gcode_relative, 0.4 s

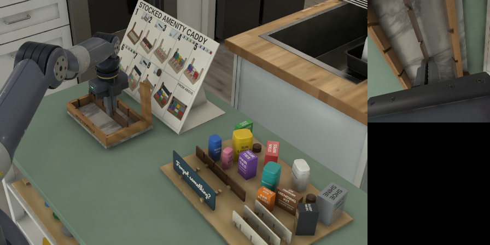R 618 377 53, 0 0 -100, 100 0 0, 3. Base. Camera -34 -794 963, 51 63 -59, 78 -62 0

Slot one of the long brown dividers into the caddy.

G91 G1 X-0.3 Y0.7 Z-8.0 A0.0 B0.0 C0.0 S0.0
